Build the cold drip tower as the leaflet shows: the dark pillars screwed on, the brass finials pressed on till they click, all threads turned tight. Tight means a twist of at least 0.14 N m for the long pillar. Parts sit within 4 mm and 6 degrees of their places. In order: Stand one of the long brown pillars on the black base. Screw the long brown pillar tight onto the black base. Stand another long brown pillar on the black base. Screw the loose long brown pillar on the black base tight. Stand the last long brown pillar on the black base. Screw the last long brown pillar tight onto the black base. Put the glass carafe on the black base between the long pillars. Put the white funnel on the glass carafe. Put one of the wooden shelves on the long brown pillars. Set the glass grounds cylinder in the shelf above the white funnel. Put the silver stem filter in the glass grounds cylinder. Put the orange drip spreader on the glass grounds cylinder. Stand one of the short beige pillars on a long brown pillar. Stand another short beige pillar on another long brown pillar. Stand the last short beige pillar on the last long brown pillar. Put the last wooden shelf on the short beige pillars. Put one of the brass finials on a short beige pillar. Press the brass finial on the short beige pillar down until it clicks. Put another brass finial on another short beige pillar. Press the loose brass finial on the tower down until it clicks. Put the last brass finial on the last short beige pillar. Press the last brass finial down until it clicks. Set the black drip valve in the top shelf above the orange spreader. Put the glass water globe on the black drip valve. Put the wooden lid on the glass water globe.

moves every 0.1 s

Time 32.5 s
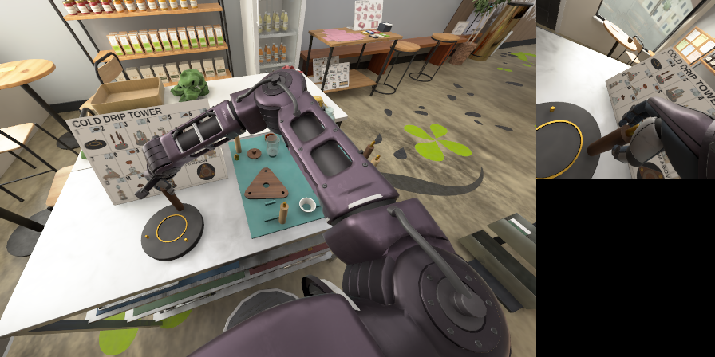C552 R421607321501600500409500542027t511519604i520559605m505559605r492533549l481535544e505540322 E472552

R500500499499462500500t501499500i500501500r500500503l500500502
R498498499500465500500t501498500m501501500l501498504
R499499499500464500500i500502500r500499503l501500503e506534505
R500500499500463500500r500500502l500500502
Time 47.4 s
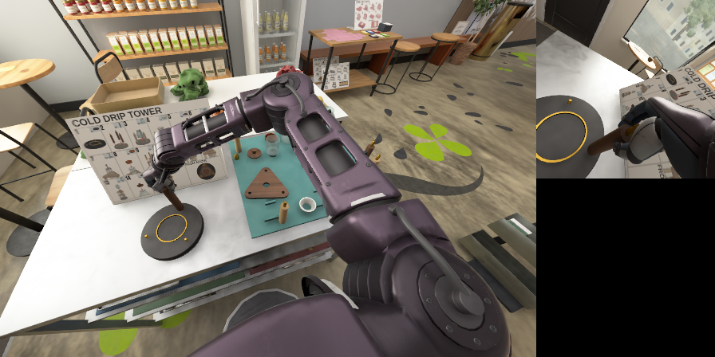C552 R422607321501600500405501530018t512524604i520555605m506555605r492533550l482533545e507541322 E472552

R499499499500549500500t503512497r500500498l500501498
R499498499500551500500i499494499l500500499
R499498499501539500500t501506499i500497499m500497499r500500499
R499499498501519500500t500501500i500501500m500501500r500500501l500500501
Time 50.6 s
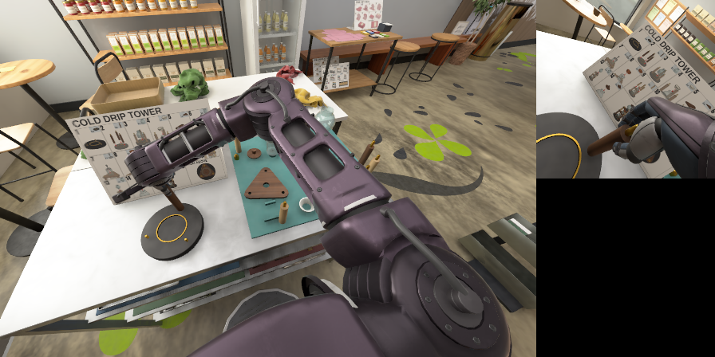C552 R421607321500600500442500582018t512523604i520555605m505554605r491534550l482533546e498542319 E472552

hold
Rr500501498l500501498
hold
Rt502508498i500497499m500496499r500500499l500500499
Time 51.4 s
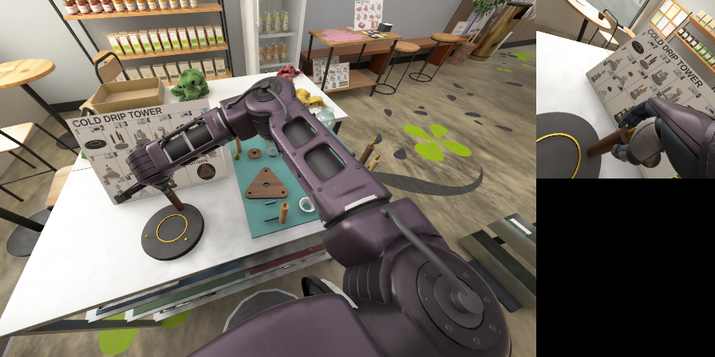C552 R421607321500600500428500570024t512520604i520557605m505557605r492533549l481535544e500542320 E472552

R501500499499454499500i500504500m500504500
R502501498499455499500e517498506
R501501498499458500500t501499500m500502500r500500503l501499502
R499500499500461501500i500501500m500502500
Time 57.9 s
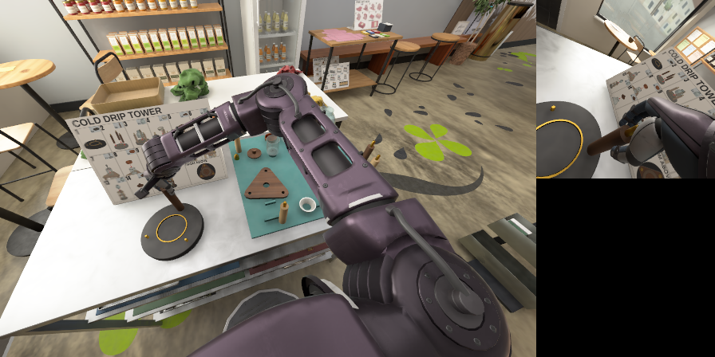C552 R421607321501600500409501541031t512517605i520561605m506561605r492534550l482533546e505541322 E472552

R499499499500461501500
R499499499500463501500t500501500r500501503l500500501
R499499499499463500500l500500501e504536504
R500500499499462500500r500500502l500500501
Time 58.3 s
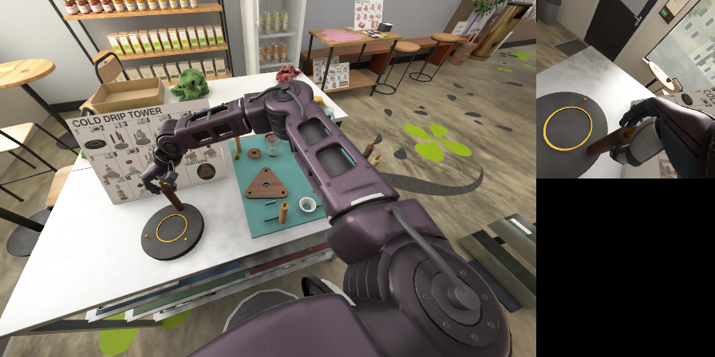C552 R421606321501600500401501486032t513517605i520561605m506562605r492534554l482533547e508547323 E472552

R501501499500463500500t500506500i500495500m500495500l501500503
R500500498500466500500r500500501
R499500498500474500500i500495500m500495500
R499500499501487501500t500505500i500495500m500495500
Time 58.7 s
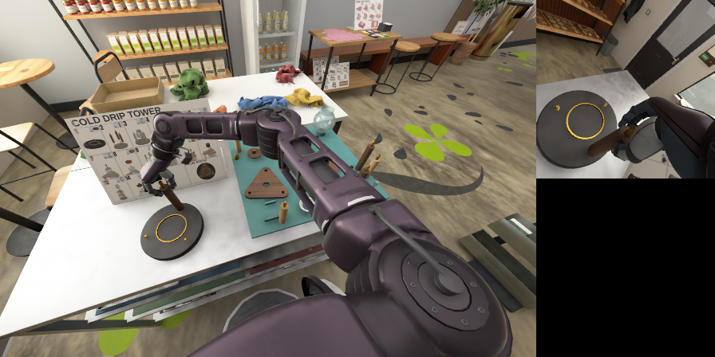C552 R421606321500600499419500441022t513522605i520557605m506557605r492534556l482533550e502557321 E472552

R500500499501506500500t500503499i500499499m500499499
R500500499501529499500t501508498i499497499m499497499r500500498l500500499
R500499499501541500500t501514495i499495498m499495497l500500498
R500499498500542501500t502514496i499493498r500500497
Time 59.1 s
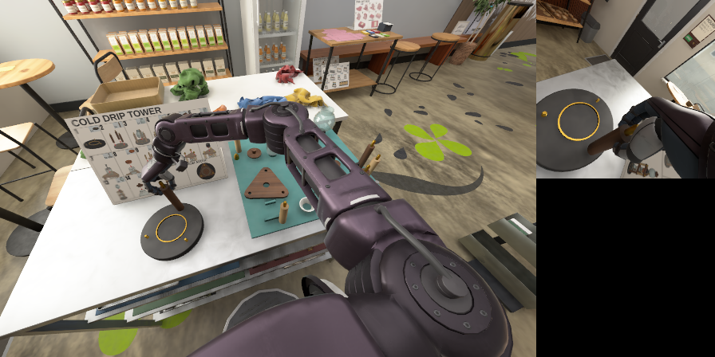C552 R421606321501600501405501470019t512524604i520556605m505555605r492534554l482533549e507553323 E472552

R500499498500539501500t503514496i499492498m500494498l501500498
R499499497500539500500r500500498l501500498e500487500
R499499498499540500500r500500498e499506500
R499499498500542501500r500500498l500500498
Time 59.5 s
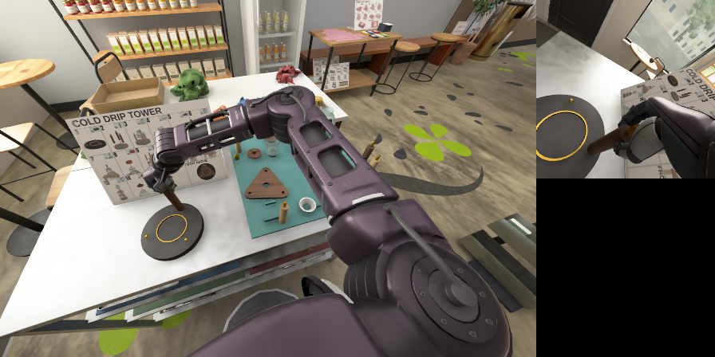C552 R422607321501600500404501528018t511524604i520555605m505554604r492534552l483533547e509548323 E472552

R499499498500546500500t504513496
R498498498500536500500t502506498i499496499m500498499
R498498498501518500500t499500500i500501500m500501500r500500501l500500501
R499499499500493500500t500498500i500503500m500503500
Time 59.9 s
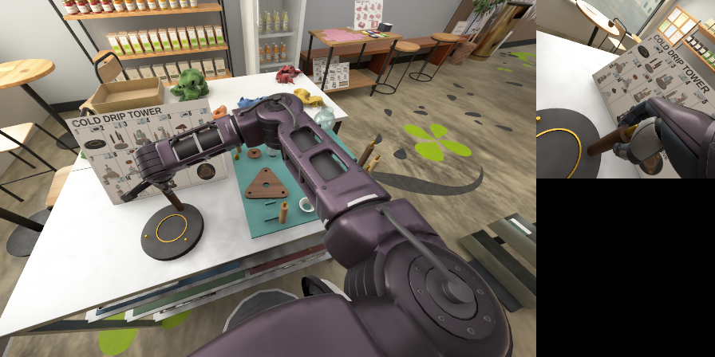C552 R421607321500600500428500569019t510523604i520555605m505555605r492533551l482533546e503550322 E472552

R500499499500466499500t501497500i500505500m500505500e516496506
R501500499500454499500t501497500
R500500499500455500500
R500500500499458500500t501498500m500502500r500500501l500500501e505502502
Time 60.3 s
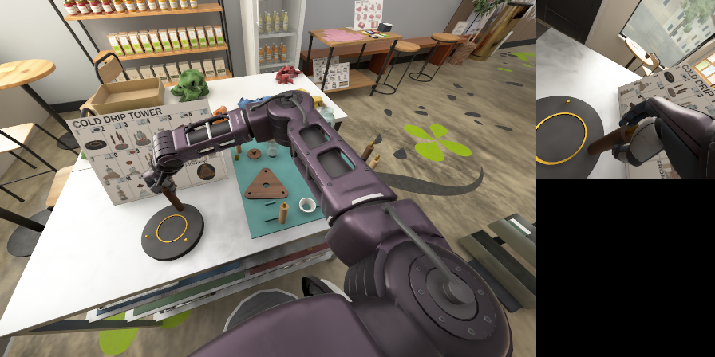C552 R421607320501600500402501519027t511520604i520560605m505559605r492533552l482533547e509549324 E472552

R499499500499459500500t501498500i500501500r500500502
R499499500500459500500l500500501
R499500498500460501500t501505500i500496500m500496500r500500503l500500503
R500500498499464501500t501505500
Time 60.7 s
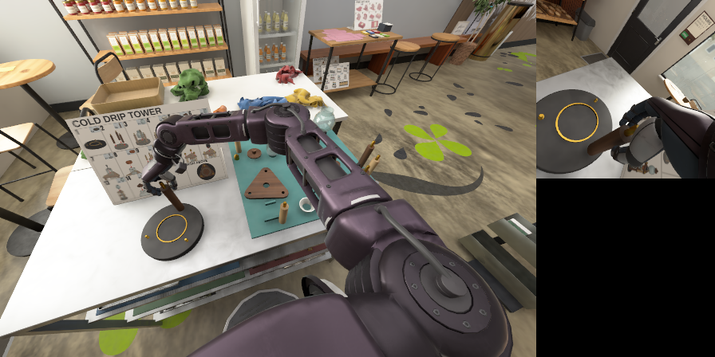C552 R421607321500600500408500460029t512519604i520560605m505560605r492533554l482533548e506556322 E472552

R500499498500473500500
R500499498500486500500t500503500i500496500m500496500
R500500499501504500500t500499500i500496500
R499500499501527499500t500501500i500501500m500501500
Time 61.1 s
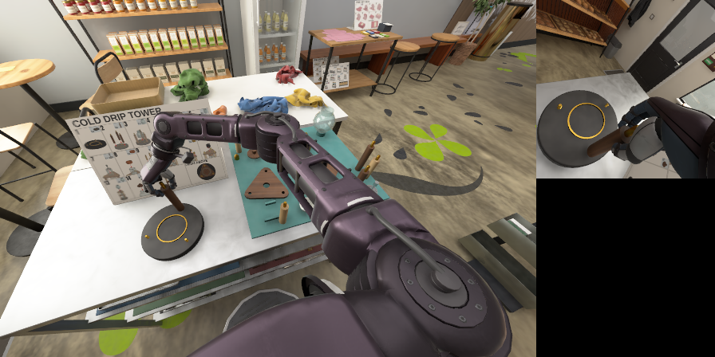C552 R421607321500600500418500443021t513522604i520555605m505555605r492533556l482533550e503558321 E472552

R500500499501540500500t501507498i499499499m500499499r500501499l500500499
R500499499500542501500t501513497i499496499m500496499r500500497l500500498
R500499498500541501500t501514496i499494498m500494498l501500498
R499499498500542500500i499493498l501500498e501487501
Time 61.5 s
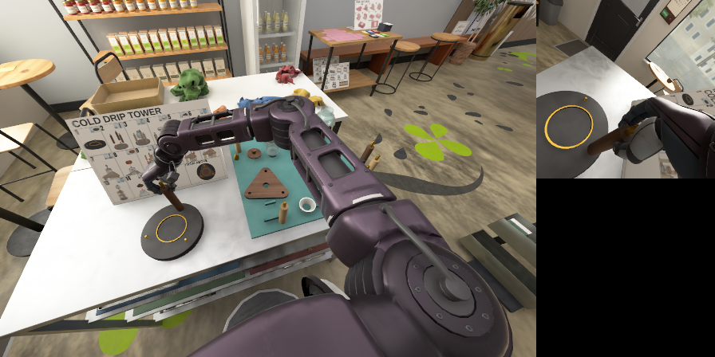C552 R421607321500600501400500499019t512524604i520556605m505555605r492534553l482533549e509550324 E472552

R499499498499543500500t502513497i499492498m500494498r500500498l501500498
R499499499500545500500r500500498
R499499499501546500500r500500498l500500498
R499498499501533501500
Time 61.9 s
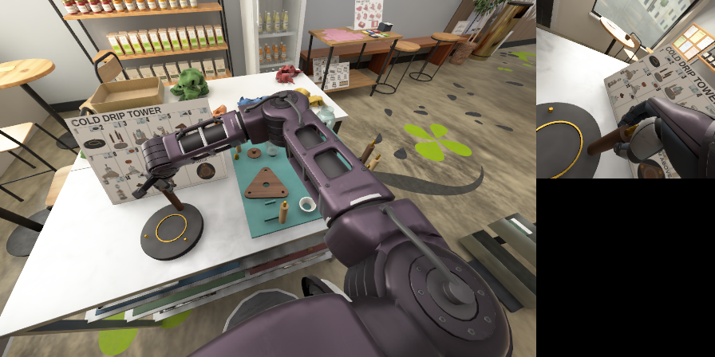C552 R421606321501600500420500560018t510524604i521555605m506555605r492533551l482533547e505549322 E472552

Rt506513496r500500498l500500498
R499499499500503500500
Rt509514496i498495499m499494498r500500498l500501498
Rt508512497i499495499m499495498l500500499
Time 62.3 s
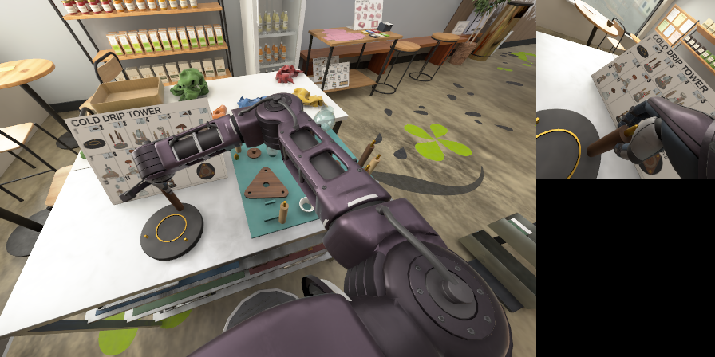C552 R421606321499600500428500569018t509524604i520554605m505554605r492533549l482534544e503550322 E472552

Rt503505499i499498499m500498499
R499499499500499499500t499499500i501500500m501501500r500500501l500500501
R499499499500487499500t498497500i500503500m501503500l500500501
R500500498500472500500t499496500i500505500m500505500
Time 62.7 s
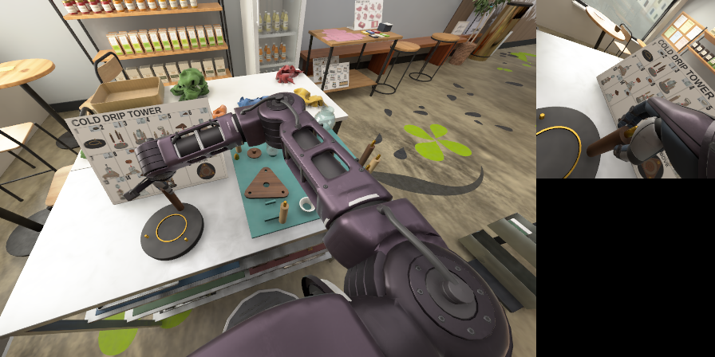C552 R421606321500600500419500558022t509521604i521556605m506556605r492533550l482534545e505549322 E472552

R501500499500464500500i500504500e515497506
R501500499500463500500t504505500i499497500m500497501r500501506l500499505
R499499499500467500500t504507500i499496500m500496500
R499500499499473500500m500496500
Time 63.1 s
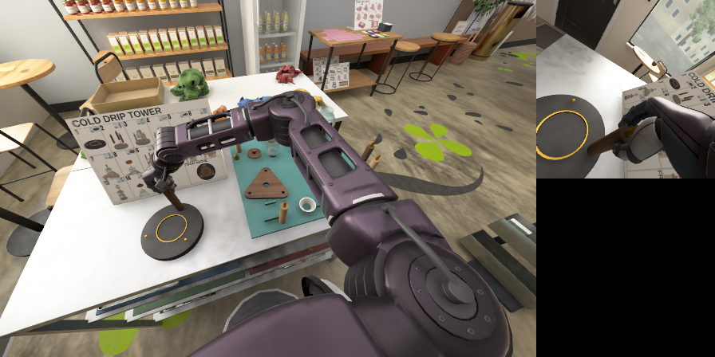C552 R421607321501600500401501511021t512522605i520556605m506556605r492534555l482533549e509549324 E472552

R499499499500482501500t502503500i500499500
R500499499500491501500t501515495i499494498m500494498r499500499l501500499
Rt502527489i499488496m499489495r499500497l501500498
R499500499500499499500t502532485i498485494m499486493
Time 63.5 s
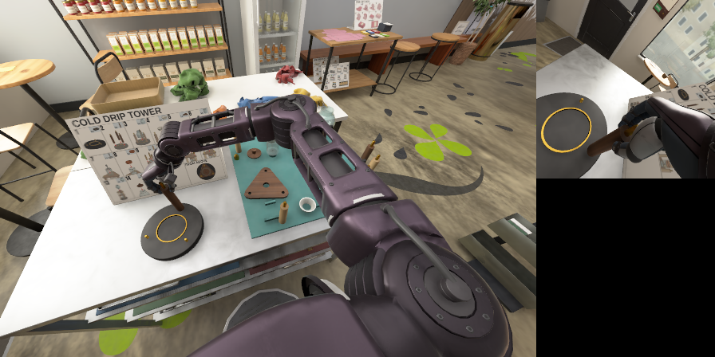C552 R421607321500600500400500499017t513525604i520555605m505555605r491534554l482533549e510551324 E472552

Rt502530486i498485495m499486494l501500498
Rm500486494r500500498l501500498
R499499499500511500500r500500498
R499499499500525500500r500500498l500500498
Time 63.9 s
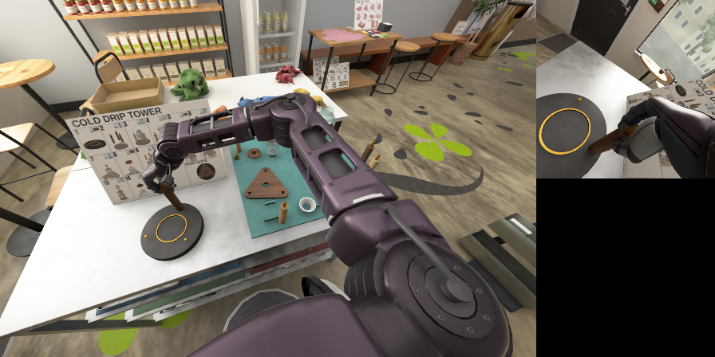C552 R421607321500600499400500509017t511525604i520554605m506555605r491534552l483533547e510550324 E472552

R499499499501533500500r500500498l500500498
R499499499501535500500
R499499500500534500500t507528488i498488496m499486494r500501498l500501498
R500499500500533500500t509526490i498490497m498487495r500501498e485499495
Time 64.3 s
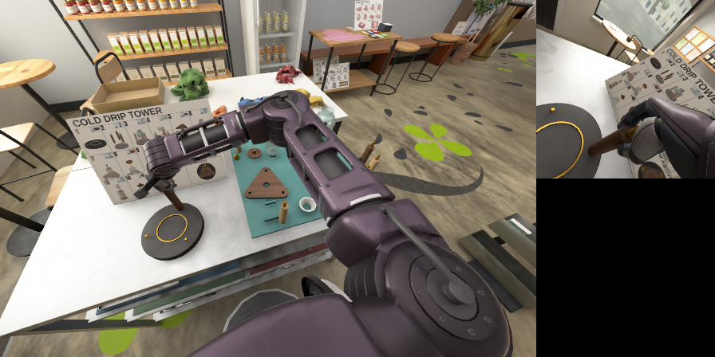C552 R421607321500600499417500556015t505525603i521552604m507555605r492534549l482533544e507549323 E472552

R500499500501523500500t511524491i498491497
R500499500501510500500t512523492i497493497m498488495r500501498l500501499
Rt513521493m500490496
R500499500t513520494i498493498m500491497
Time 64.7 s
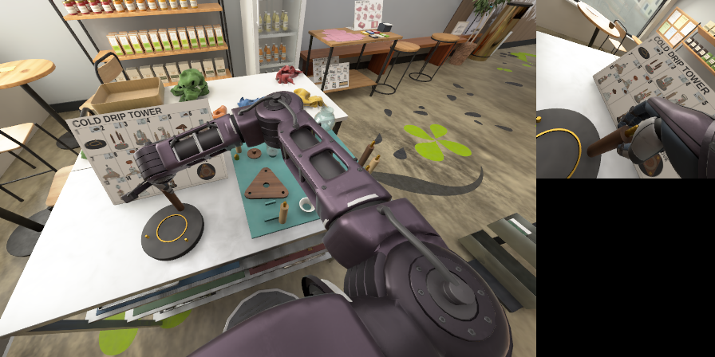C552 R421607321500600500426499568016t506525604i520554605m505553605r492535547l482534543e504549322 E472552

Rt511517495i498493498m500493497r500501499
Rt503508498i500496499m500498499
Rt497500499i500499499m500503500r500500501
R498499497500488499500t497498500i500501500m500505501r500499501
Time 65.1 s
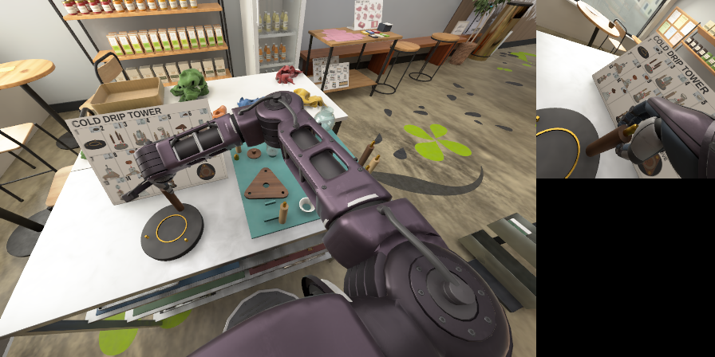C552 R421607321500600500425500566018t506523604i521555605m505554604r492536547l482535543e504549322 E472552

R499499497499473499500t498496500i500504500m500506501
R500500498499465500500t502493500i500507500m500507500r500499502l500499503
R501500499500463500500t507501500i499500500m500497500r500499508l501498507
R500500499500467500500t507506501i499492501r500499507
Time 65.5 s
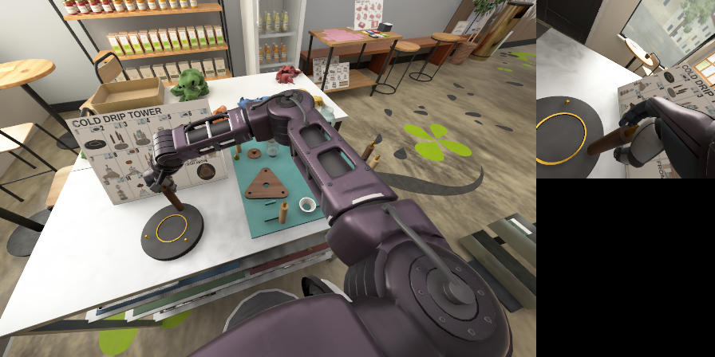C552 R421607321501600500402501521026t509520604i520559605m505558605r492534552l482533547e509549323 E472552

R499499499500473501500t505511500i499490500m500489500
R499499499500483501500t502505499i500500499m500499499l500500501e501501501
R500500499500491500500t502518494i499495497m500494497r500500499l500501499
R500500498500496500500t503531486i498488495m499488493r500500497l500500498
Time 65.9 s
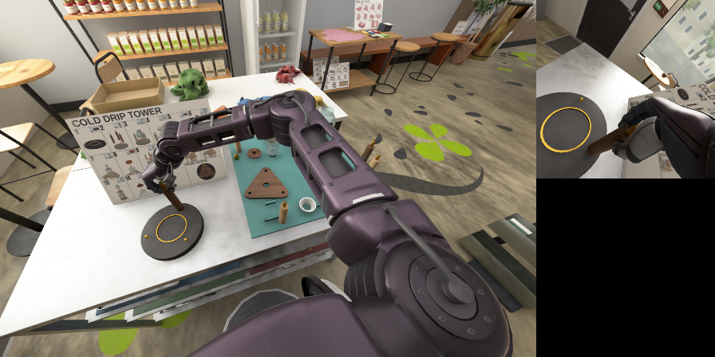C552 R421607321500600500400500499018t513524604i520555605m505554605r492534555l482533549e510549324 E472552

Rt503534483i498484494m499485492
Rt503533484i498483494m499484492l501500498
Rr500500498l501500498
R499499498500511500500t502532484r500500498
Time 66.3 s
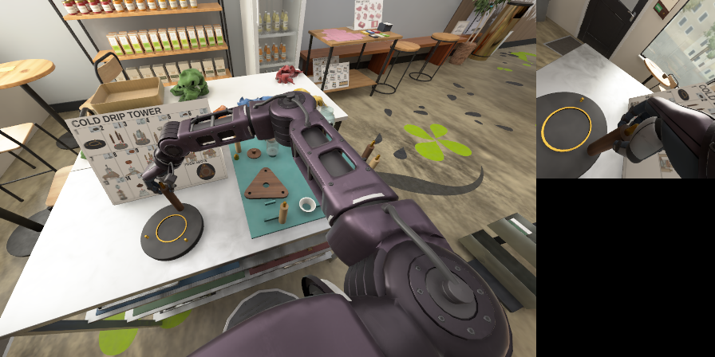C552 R421607321500600500400500500015t513525604i521555605m503552604r492534552l483533547e510550324 E472552

R499499498500525499500m502485493r500500498l500500498
R499499498500533499500
R499499499500534500500r500500498l500500498
R499499498501534500500
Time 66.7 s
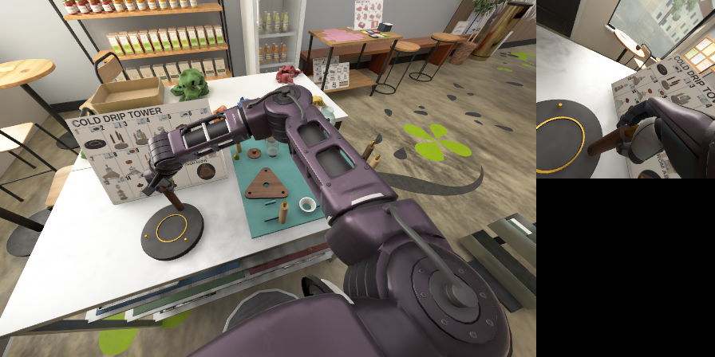C552 R421607321500600499411500546014t506526603i522552604m506555605r492534550l482533545e508547323 E472552

R499499499501534500500t509531486i495487495r500501498l500501498
R499499499501523500500t511523491i496491497m498487495
R500498499500509500500t514524491
R501498499500502500500t516528488i497490496m497485493r499501499l500501499
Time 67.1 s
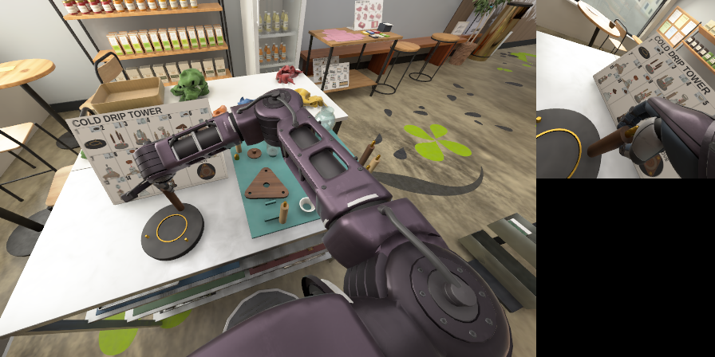C552 R421607321500600500426500568014t503527603i521552604m506554605r492535548l482534543e503548322 E472552

Rt517531485i497487495m498484492
Rt514528487i497487495m499487493
R498499497t504512496i499493498m501497498r501500500
Rt497499500i500499500m501503501l500499501
Rt497496500i501502500m501506501
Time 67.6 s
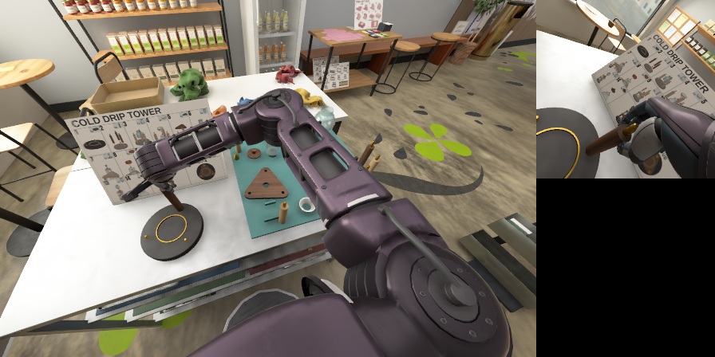C552 R421607321500600500427500568014t505526603i520555605m505551603r492535548l482534543e503548321 E472552

Rt498495500i500504500m501507501
Rt503486500i500513500m501515501r499500502l501499502
Rt508485501i500511501m500511501r499499503l501499504
Rt508491501i500506500m500507500
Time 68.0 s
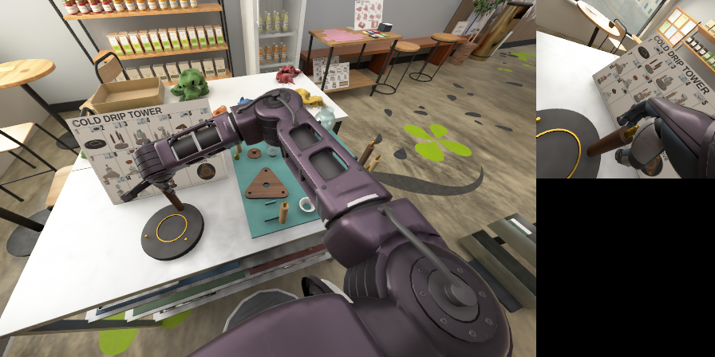C552 R421607321500600500427500568037t506515603i521565605m506565605r492535549l482533545e503547322 E472552

Rt506498501r500499505
hold
Rr500500504l500500502
Rr500500502
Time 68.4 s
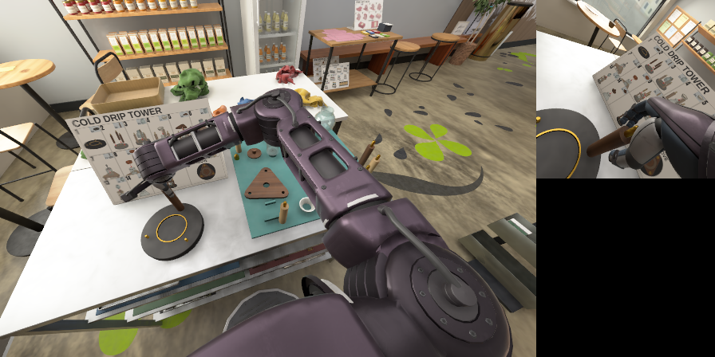C552 R421607321500600500427500568040t512513604i520565605m506566605r492534554l482532548e503547322 E472552

hold
Rr500500501l500500501
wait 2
R500498499
R500494499e498493499
R500488498
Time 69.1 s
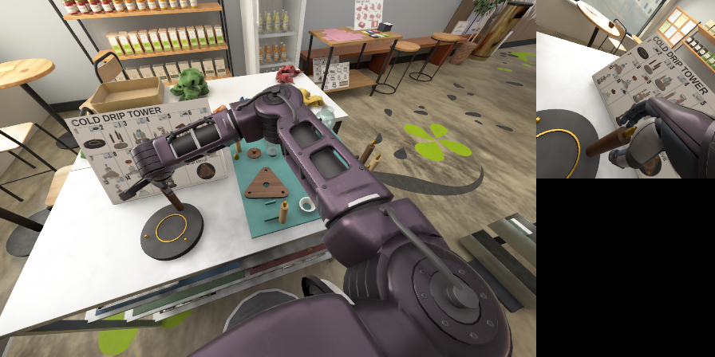C552 R421604321500600500427500568040t512513604i520565605m506566605r492534556l482532550e503545321 E472552

R500477499
R501468500
R505470505500502500500
R511479511500503500500
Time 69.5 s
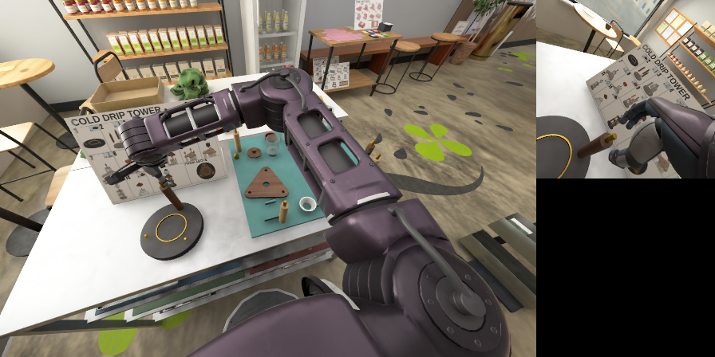C552 R423593323500600500428500569040t512513604i520565605m506566605r492534556l482532550e505539322 E472552

R520488522500505500500
R528496531500508499500e527494507
R534499537500509499500
R535500538500509500500
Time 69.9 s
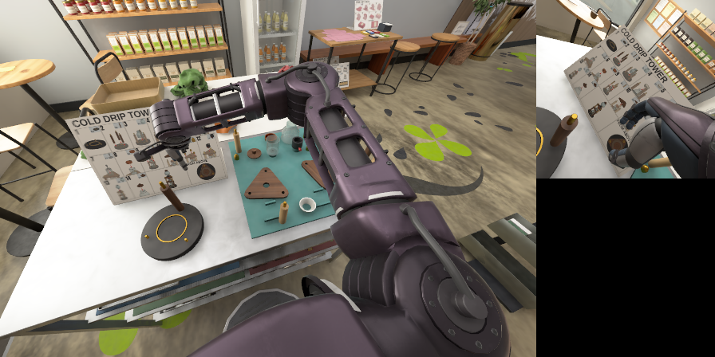C552 R435592337500600500436500577040t512513604i520565605m506566605r492534556l482532550e516538324 E472552

R536501537500510500500
R537500537500510500500e530500503
R538500536500510500500
R539500534501511499500
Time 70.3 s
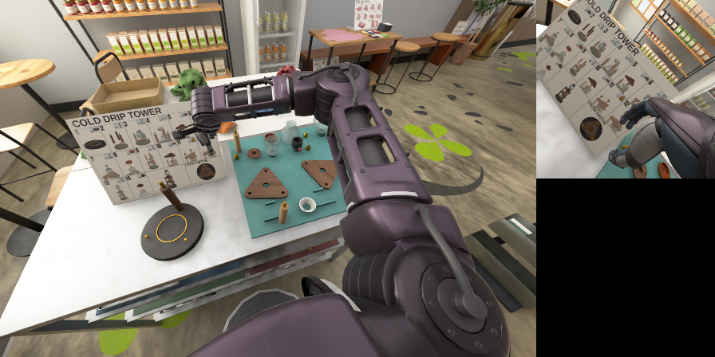C552 R452592353500600499449500586040t512513604i520565605m506566605r492534556l482532550e530539326 E472552

R541500532501511499500
R541500530500511500500
R543500528500511500500e527500497
R546500526500512500500e529497495
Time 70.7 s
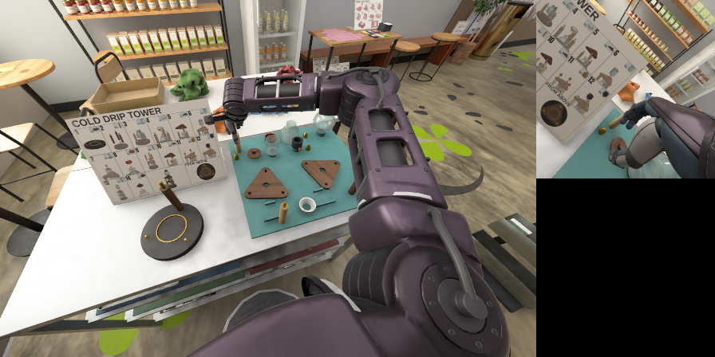C552 R470593367500600500464500593040t512513604i520565605m506566605r492534556l482532550e542540325 E472552

R548499522501512500500
R549499518501512499500
R551500512500513499500
R551500508500513500500
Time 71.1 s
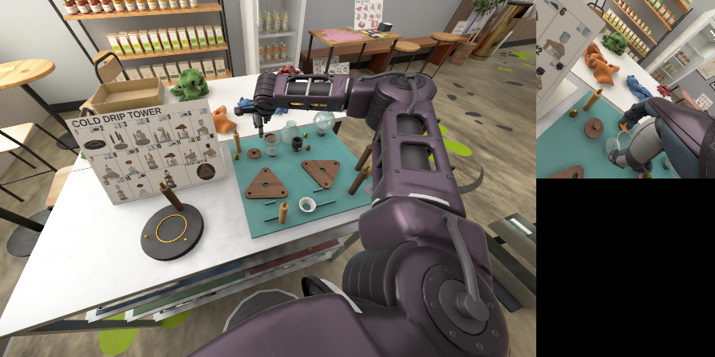C552 R492593375500600500482500598040t512513604i520565605m506566605r492534556l482532550e556541322 E472552

R552500502500512500500
R553500497500512499500
R551500492500513499500e536501480
R551500488500513500500e535501478
